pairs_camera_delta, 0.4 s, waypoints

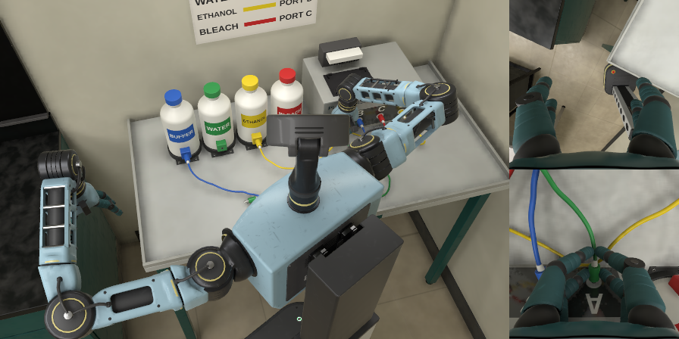R 301 -132 1690, 1 55 84, -97 21 -13, 0, tips 18 -7 132, 19 9 132, -19 13 131, -19 -13 131. L -401 127 1191, 3 61 79, 78 -51 36, 112, tips 19 66 131, 19 -66 131, -19 -66 131, -19 66 131. Base. Camera 1325, -4 -61 -79

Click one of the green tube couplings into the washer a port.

R: position x=-4 y=-11 z=+6 rotation rx=+0.3 ry=-0.1 rz=+0.0 thumb thumb_x=+0 thumb_y=+34 thumb_z=-25 index index_x=+0 index_y=-45 index_z=-41 middle middle_x=+0 middle_y=-44 middle_z=-36 ring ring_x=+0 ring_y=+44 ring_z=-36 | L: position x=-1 y=+1 z=+0 rotation rx=-0.1 ry=+0.0 rz=+0.0 | base forward=+0 left=+0 turn_left=+0.0
